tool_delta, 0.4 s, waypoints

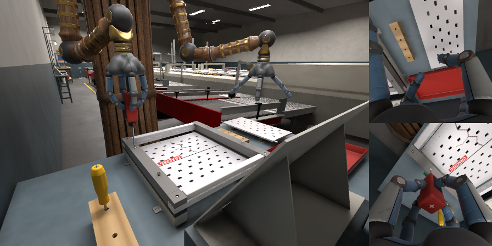R -207 151 632, 1 100 -2, 56 -2 -83, 35, tips 0 -28 178, 30 -2 178, 2 27 178, -24 -2 178. L 401 181 934, 0 100 0, 44 0 90, 54, tips 0 37 179, 144 0 159, 0 -37 179, -146 0 158. Base. Camera 420, 0 33 94, 100 0 0

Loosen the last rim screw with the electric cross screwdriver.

R500499509500500500485t502522488i467502481m498467480r532503480 L500500500500500500499t500499500i503500497m500500501r500500500 B500500500
